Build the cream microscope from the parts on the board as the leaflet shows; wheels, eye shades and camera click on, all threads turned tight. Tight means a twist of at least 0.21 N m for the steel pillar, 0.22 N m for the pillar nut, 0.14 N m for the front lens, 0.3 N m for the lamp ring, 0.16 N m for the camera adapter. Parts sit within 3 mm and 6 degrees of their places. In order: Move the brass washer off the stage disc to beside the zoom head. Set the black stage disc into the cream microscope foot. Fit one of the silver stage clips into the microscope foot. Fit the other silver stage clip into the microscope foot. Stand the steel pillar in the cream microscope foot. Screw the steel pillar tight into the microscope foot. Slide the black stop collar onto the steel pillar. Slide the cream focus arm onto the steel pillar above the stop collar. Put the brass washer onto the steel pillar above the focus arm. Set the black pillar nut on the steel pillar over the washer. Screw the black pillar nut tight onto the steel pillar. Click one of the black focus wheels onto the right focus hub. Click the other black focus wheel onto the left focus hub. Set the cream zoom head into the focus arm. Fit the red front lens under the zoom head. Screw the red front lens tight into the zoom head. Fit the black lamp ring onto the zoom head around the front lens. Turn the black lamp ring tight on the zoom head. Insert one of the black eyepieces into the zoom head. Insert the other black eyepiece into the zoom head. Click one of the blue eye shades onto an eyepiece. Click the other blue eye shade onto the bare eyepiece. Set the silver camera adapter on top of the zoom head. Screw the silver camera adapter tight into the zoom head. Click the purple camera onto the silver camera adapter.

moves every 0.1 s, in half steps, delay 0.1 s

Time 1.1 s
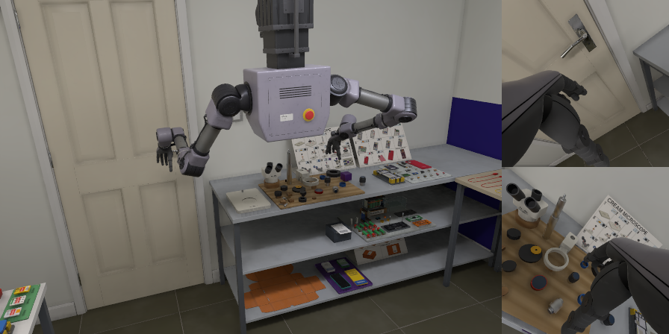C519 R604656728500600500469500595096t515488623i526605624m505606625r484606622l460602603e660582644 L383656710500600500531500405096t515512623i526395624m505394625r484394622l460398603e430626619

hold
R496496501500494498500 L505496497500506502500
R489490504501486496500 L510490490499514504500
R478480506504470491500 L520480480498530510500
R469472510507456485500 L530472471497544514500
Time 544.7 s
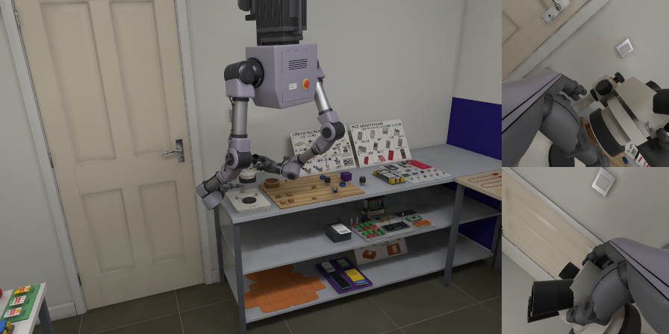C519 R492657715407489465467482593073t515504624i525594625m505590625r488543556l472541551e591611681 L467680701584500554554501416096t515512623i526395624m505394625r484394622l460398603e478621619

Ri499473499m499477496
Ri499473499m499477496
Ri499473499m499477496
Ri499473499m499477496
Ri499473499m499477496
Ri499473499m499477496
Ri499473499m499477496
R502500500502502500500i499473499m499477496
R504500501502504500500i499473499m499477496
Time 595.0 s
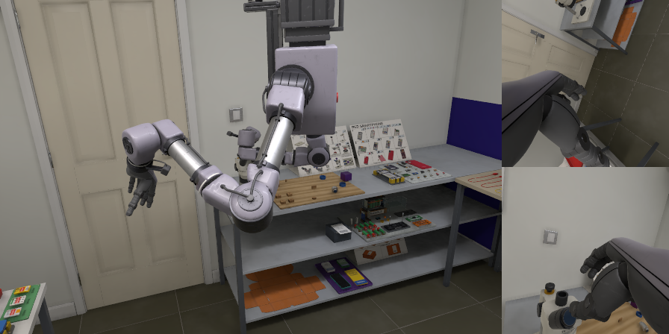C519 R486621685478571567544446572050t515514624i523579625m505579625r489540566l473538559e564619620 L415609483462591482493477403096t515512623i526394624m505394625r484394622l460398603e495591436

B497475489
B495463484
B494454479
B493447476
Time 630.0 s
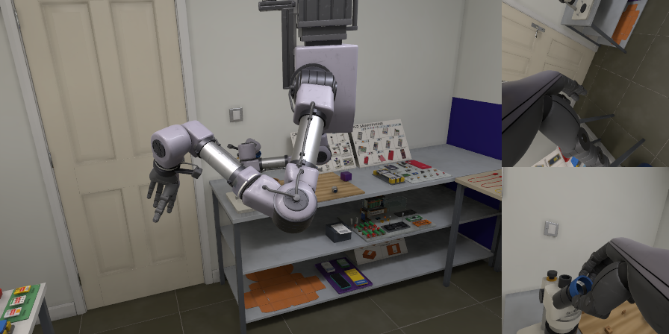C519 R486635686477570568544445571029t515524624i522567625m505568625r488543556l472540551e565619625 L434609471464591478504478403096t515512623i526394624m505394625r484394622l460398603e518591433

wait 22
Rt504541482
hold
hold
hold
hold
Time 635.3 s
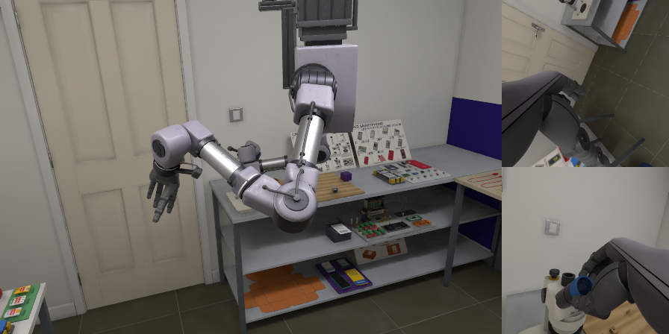C519 R485639690476569568545445571028t515523624i522566625m505567624r488543556l472540551e565618628 L434609471464591478504477403096t515512623i526394624m505394625r484394622l460398603e518591433

hold
R500510508t502527492i499488496m500488496
R501506504t500505499i500498499m500498499
R504504503t500499500i500501500m500501500
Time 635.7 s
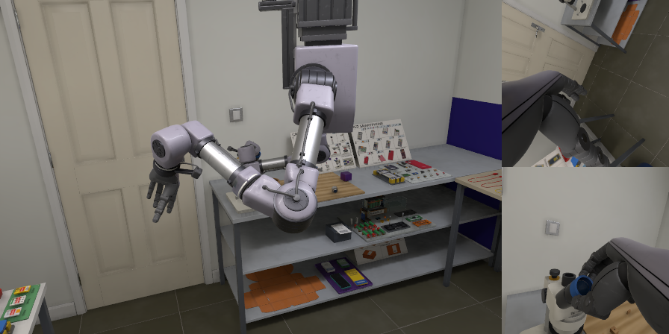C519 R484639690476569568545446571029t515522624i522566625m505567624r488543556l472540551e565618628 L433609471464591478504478403096t515512623i526394624m505394625r484394622l460398603e518591433

R504502501
R502500498i500501500m500501500
Rt500500499i500501500m500501500
R504492491t500497499i500504500m500504500
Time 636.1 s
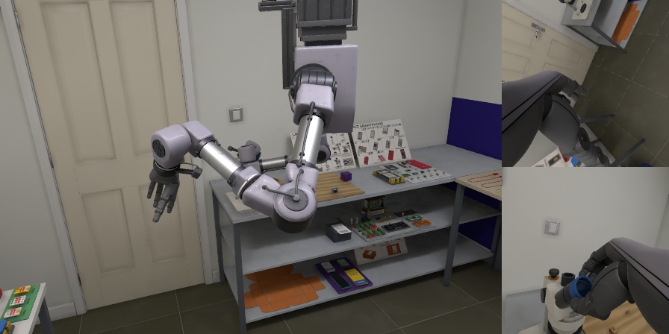C519 R485639690476569568545446571034t516520624i522568625m505569624r488543556l472540551e565618628 L433609472464591478504478403096t515512623i526394624m505394625r484394622l460398603e518591433

R508482481t500494500i501509501m500509501r500498504l500499503
R510470471t499492501i501511501m500511501r500499505l500499504
R511458466t499496501i501507501m500507501r500499505l500499504
R510438471i500503500r500499505l500499505
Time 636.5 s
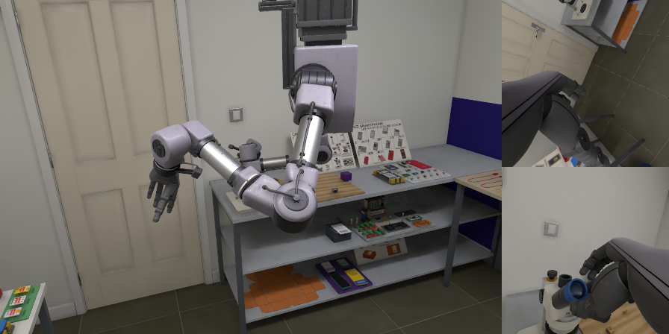C519 R487634685476569568544446571050t515513624i523578626m505578625r488542560l473539554e568619624 L434609472464591478504478403096t515512623i526394624m505394625r484394622l460398603e518591433

R506424481500498500500t500501500r500499505l500499504
R502434492t500501500r500499504l500499504
R500454498t500501500r500499502
R500478500r500499501
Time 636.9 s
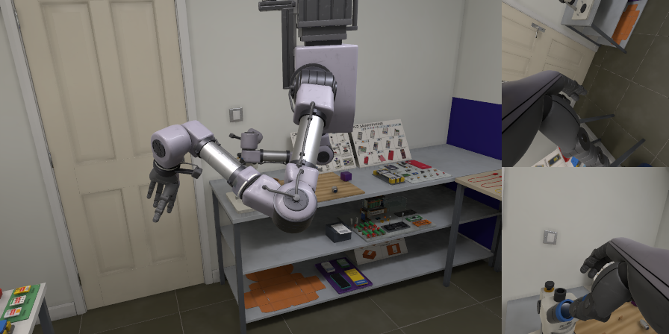C519 R488620681476570567544446572051t515513624i523579626m505579625r489541565l473538559e567619624 L433609472464591478504478403096t515512623i526394624m505394625r484394622l460398603e518591433

hold
hold
hold
B500499498
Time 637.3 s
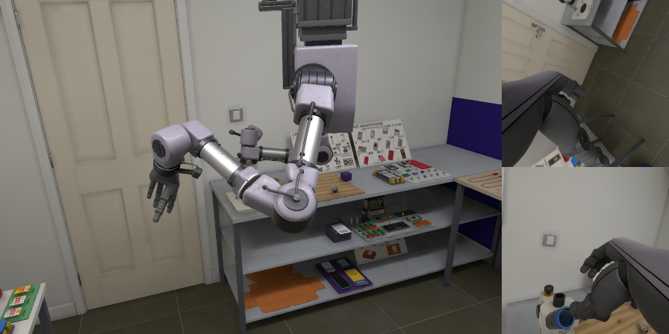C519 R488618681476569568544446572050t515514624i523579626m505579625r489540566l473538559e567619625 L434609471464591478504478403096t515512623i526394624m505394625r484394622l460398603e518591433

B502497491
B505493479
B508489466
B511485454
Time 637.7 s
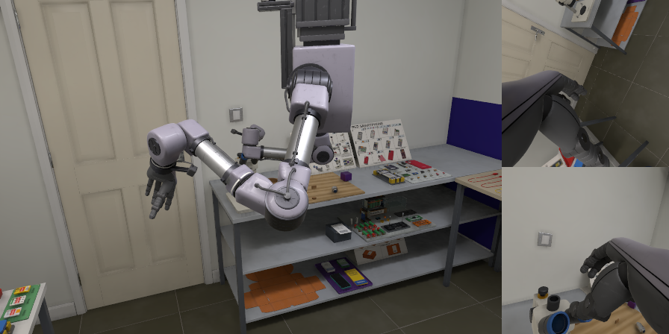C519 R496618690481569569549446568050t515514624i523579626m505579625r489540566l473538559e570619627 L426609485462591481496478403096t515512623i526394624m505394625r484394622l460398603e509591439

B513482445
B515479436
B516478431
B516476427
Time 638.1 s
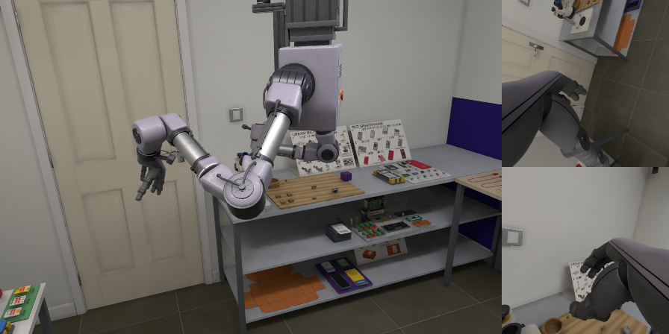C519 R515618706493569572560446559050t515514624i523579626m505579625r489540566l473538559e578619632 L411609516460591487480477405096t515512623i526394624m505394625r484394622l460398603e484591459

B517475424
B517476425
B516477427
R500500500 B515477431
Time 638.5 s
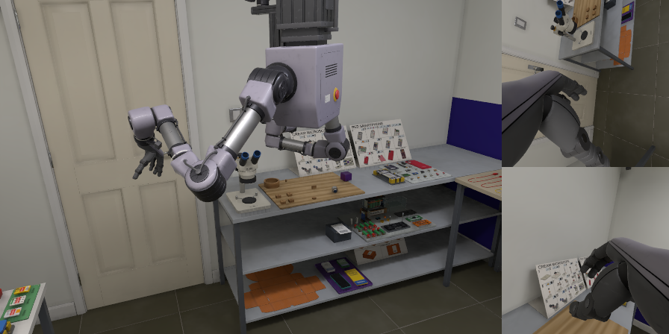C519 R546618722509569571572446544050t515514624i523579626m505579625r489540566l473538559e590619636 L401609561458591497458477412096t515512623i526394624m505394625r484394622l460398603e458591489

B514479437
B513482444
B511486455
B508489466
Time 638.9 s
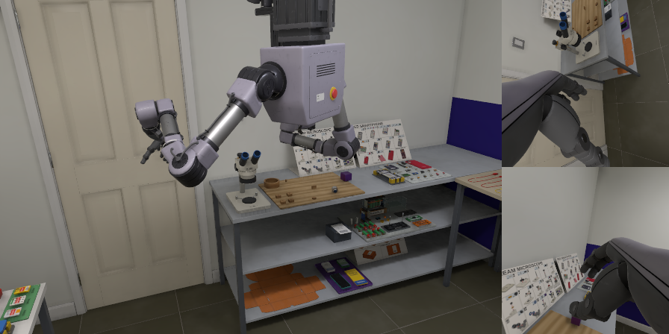C519 R570618730521569569578446531050t515514624i523579626m505579625r489540566l473538559e599619637 L400609595458591504444477420096t515512623i526394624m505394625r484394622l460398603e445591514

B505493478
hold
hold
hold
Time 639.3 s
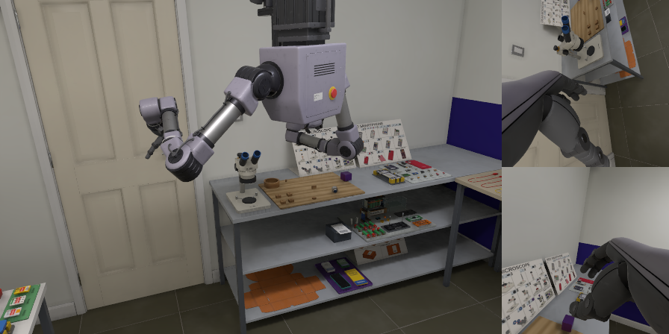C519 R576618731524569568579446527050t515514624i523579626m505579625r489540566l473538559e601619637 L401609603458591506441477423096t515512623i526394624m505394625r484394622l460398603e442591520

hold
hold
hold
R502506500491494496500
R506512501480488490500
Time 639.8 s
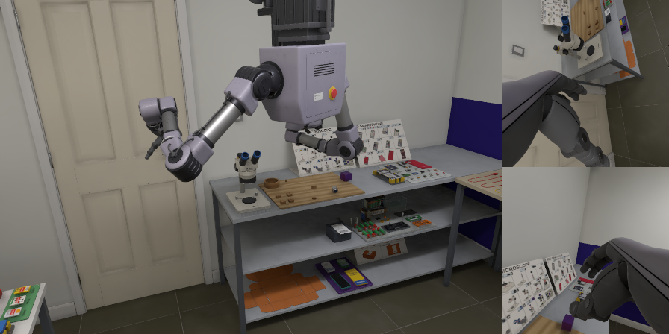C519 R576618731524570567579446528050t515514624i523579626m505579625r489540566l473538559e602619637 L401609603458591506441478422096t515512623i526394624m505394625r484394622l460398603e442591520

R510520502465480483500
R511528504454472476500
R513530505450468474500
R513532505449466471500
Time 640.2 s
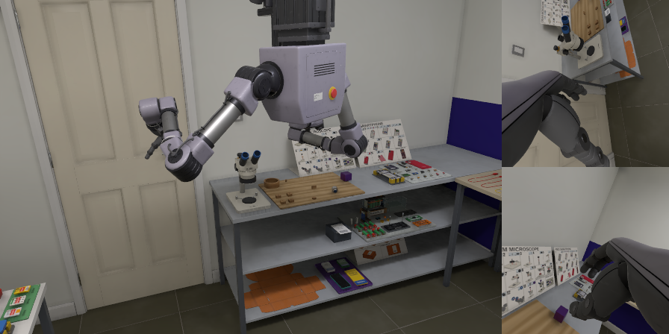C519 R578624731525583550563447556050t515514624i523579626m505579625r489540566l473538559e610615640 L401609603458591506441478423096t515512623i526394624m505394625r484394622l460398603e442591520

R512534502448464473500
R512534502450464474500
R512534502450462474500
R509536504452462476500
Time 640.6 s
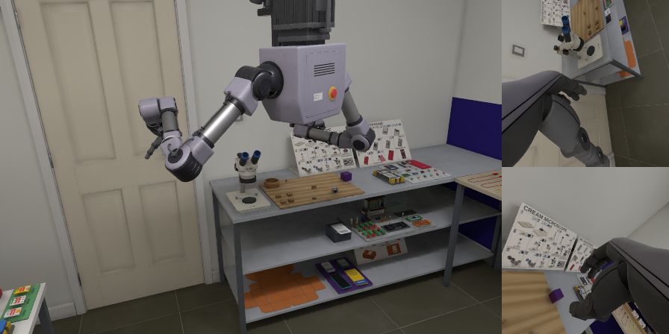C519 R582632731534591524534464587050t515514624i523579626m505579625r489540566l473538559e620610647 L401609603458591506441478423096t515512623i526394624m505394625r484394622l460398603e442591520

R512538502452460476500
R514538503449460478500
R512538502451458480500
R512538502452458484500
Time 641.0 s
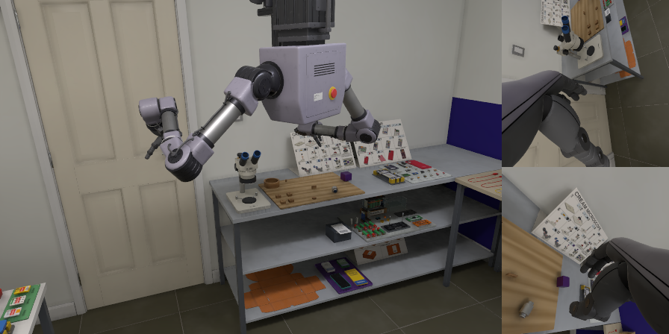C519 R585641731549587501497501600050t515514624i523579626m505579625r489540566l473538559e627603656 L401609603458591506441478422096t515512623i526394624m505394625r484394622l460398603e442591520

R512542500450456486500
R514542503449456490500
R514542501452458496500
R516542501451456500500
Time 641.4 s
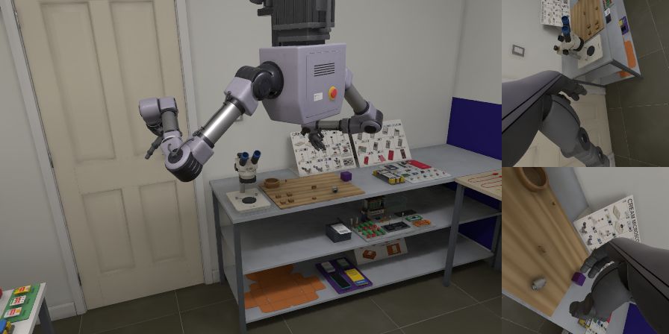C519 R588649730558581488470535589050t515514624i523579626m505579625r489540566l473538559e633593667 L401609603458591506441478423096t515512623i526394624m505394625r484394622l460398603e442591520

R516544501451456509500
R516548501452456517500
R521550498454456523500
R523552498459458531500
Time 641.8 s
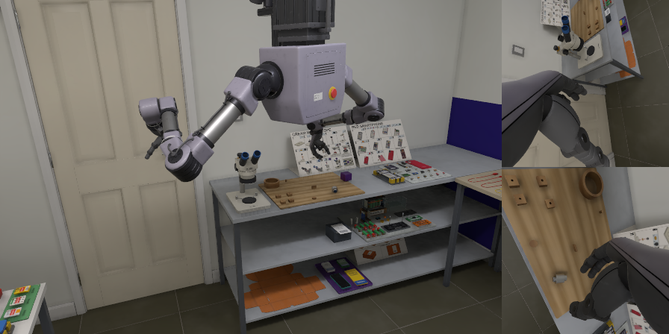C519 R592659730558578479441559556050t515514624i523579626m505579625r489540566l473538559e637582676 L401609603458591506441478423096t515512623i526394624m505394625r484394622l460398603e442591520

R527556497469460541500
R529562498478462549500
R533564497494466552500
R532566494508470553500
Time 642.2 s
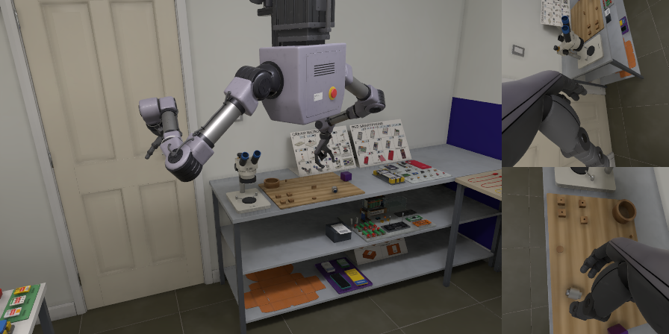C519 R597672729540589476413545521050t515514624i523579626m505579625r489540566l473538559e638577679 L401609603458591506441478422096t515512623i526394624m505394625r484394622l460398603e442591520

R536566493521476547500
R532568492533482539500
R535572491543488531500
R531572488549492522500
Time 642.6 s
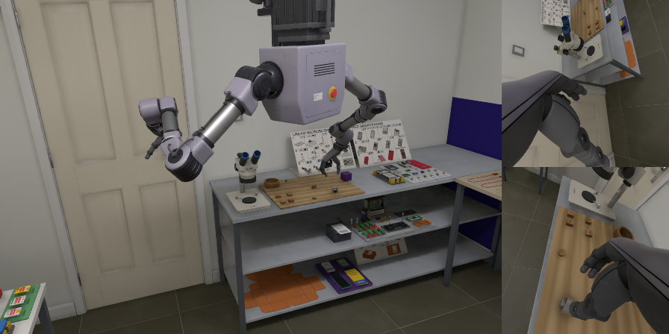C519 R603687729511599498401511510050t515514624i523579626m505579625r489540566l473538559e639581674 L401609603458591506441478422096t515512623i526394624m505394625r484394622l460398603e442591520

R525558489544496513500
R516538493532500504500
R509520498518500500500
hold
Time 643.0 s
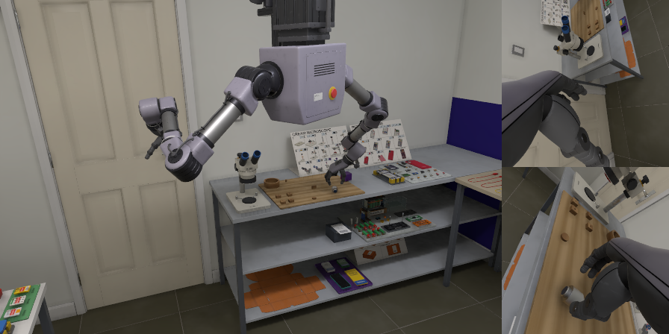C519 R608698728503596526400500510050t515514624i523579626m505579625r489540566l473538559e639586668 L401609603458591506441478423096t515512623i526394624m505394625r484394622l460398603e442591520

hold
hold
R500500500
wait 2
R497514505
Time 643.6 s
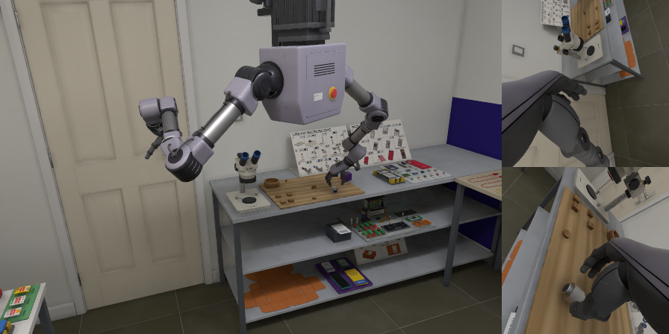C519 R608698728503596528400500509050t515514624i523579626m505579625r489540566l473538559e639586668 L401609603458591506441478423096t515512623i526394624m505394625r484394622l460398603e442591520

R496528509
R496536509
R500536510500502500500
R500534510
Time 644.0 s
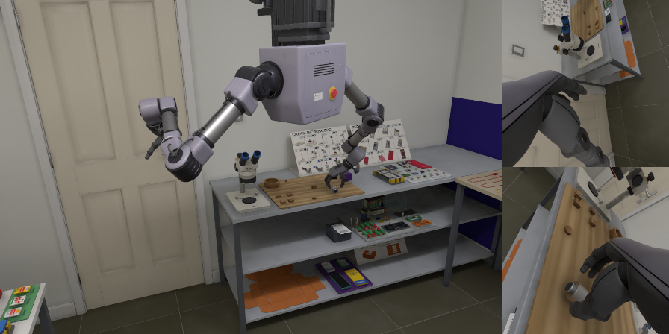C519 R608704730503596527400500509050t515514624i523579626m505579625r489540566l473538559e631594669 L401609603458591506441477423096t515512623i526394624m505394625r484394622l460398603e442591520

R500526508
R501514504
hold
hold
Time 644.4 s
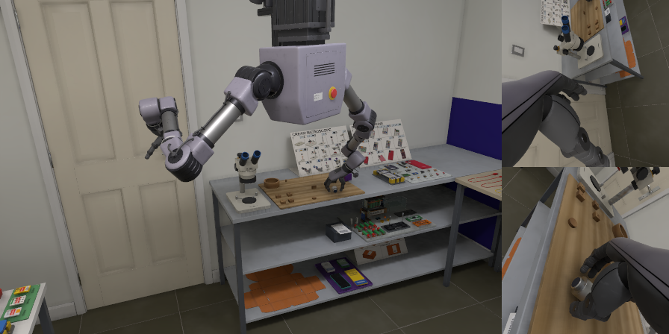C519 R608709731503596527400500510050t515514624i523579626m505579625r489540566l473538559e626598671 L401609603458591506441477423096t515512623i526394624m505394625r484394622l460398603e442591520

hold
hold
R500500500
R498500500
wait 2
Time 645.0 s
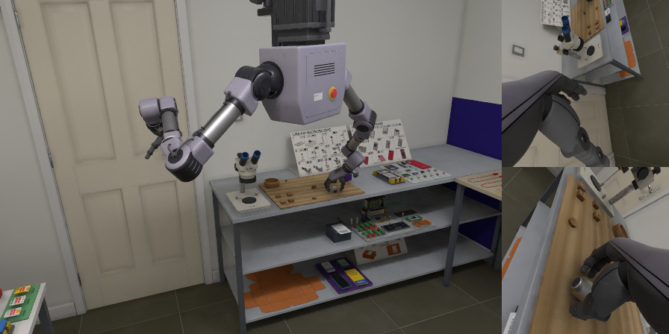C519 R607709731503596527401500510050t515514624i523579626m505579625r489540566l473538559e626597670 L401609603458591506441478423096t515512623i526394624m505394625r484394622l460398603e442591520

hold
Rt500501500i500499500m500499500
Rt500505500i500495500m500495500
hold
Rt500505500i499494500m500495500
Rt500504500i499494500m500495500
Rt500504500i499494500m500495500
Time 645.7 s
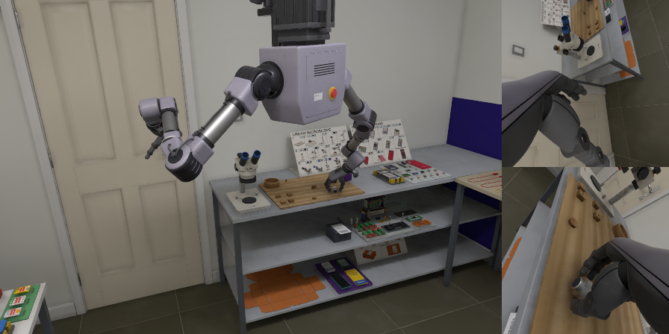C519 R607709731503596527401500510040t515519625i523573626m505574625r489540566l473538559e626597670 L401609603458591506441478423096t515512623i526394624m505394625r484394622l460398603e442591520

Rt500504500i499494500m500495500
Rt500505500i499494500m500495500
Rt500505500i500498500m500495500
Rt500501500i500497500m500499500
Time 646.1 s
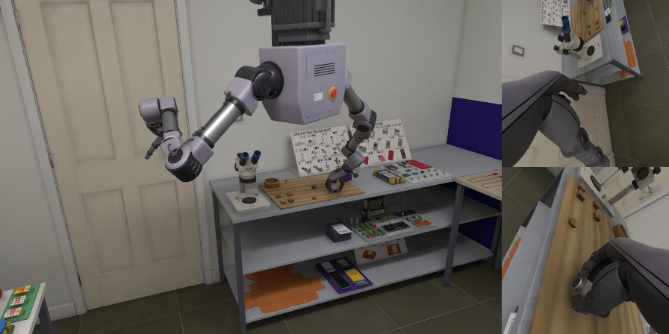C519 R607709731503596527401500510031t515522625i522568626m505568626r489540566l473538559e626597670 L401609603458591506441478423096t515512623i526394624m505394625r484394622l460398603e442591520

Rt501507499i500495499m500498499r500500499
Rt501514497i499491498m500495498r500500497l500500498
Rt502519495i499490497m500492497
Ri499490497r500500497l500500497
Rt502519495i499488497m500490497r500500497
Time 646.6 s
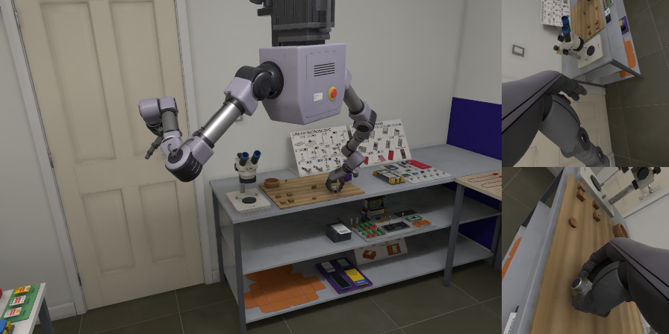C519 R607709731503596527401500510028t515524624i522567626m505568625r489540563l473538557e626598670 L401609603458591506441478423096t515512623i526394624m505394625r484394622l460398603e442591520

Rl500500498
Rm500491497r500500497l500500498
hold
R500498500r500501497l500500498
R500484500
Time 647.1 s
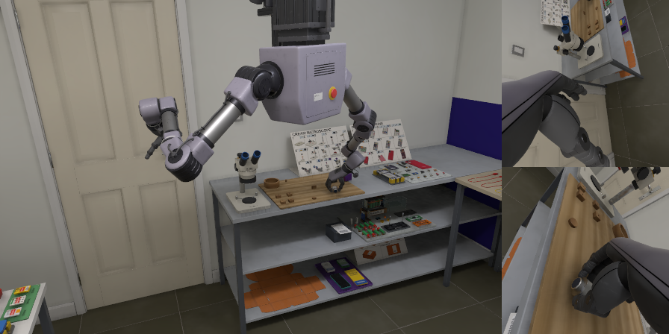C519 R607709731503596527401500510028t515524625i522566626m505567625r489540559l473538555e626597670 L401609603458591506441478423096t515512623i526394624m505394625r484394622l460398603e442591520

R498464502498500502500r500501498l500501498
R477444502491502504500
R447430500482504509500r500501499l500501498
R417428496471504513500
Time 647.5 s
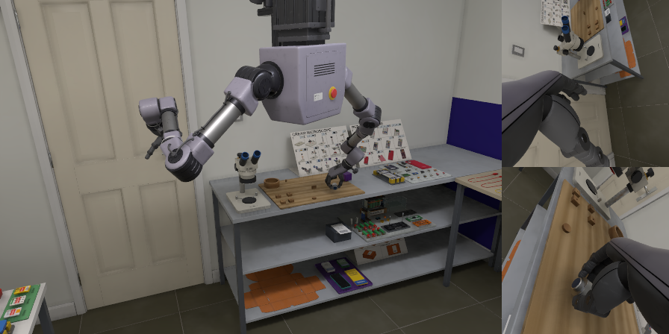C519 R604700731501597523401499511028t515524625i522566626m505567625r488541557l473538553e635589670 L401609603458591506441478423096t515512623i526394624m505394625r484394622l460398603e442591520

R399430496464506515500
R393434497460508514500r500501499l500501499
R393436495461508512500
R391434494461510512500
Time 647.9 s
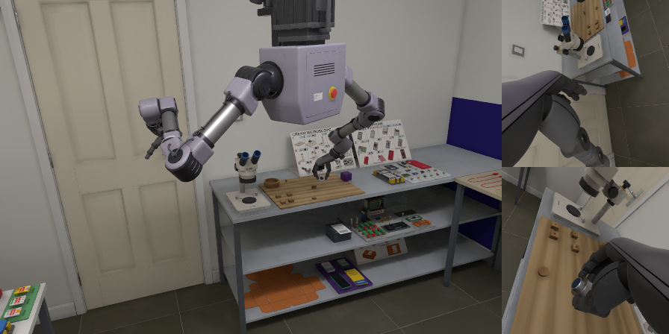C519 R582685729492600496402493517028t515524625i522566626m505567625r488542556l472539551e635586674 L401609603458591506441478423096t515512623i526394624m505394625r484394622l460398603e442591520

R391434494461510512500
R393436495461508512500
R391436494460508514500
R389436494460510514500
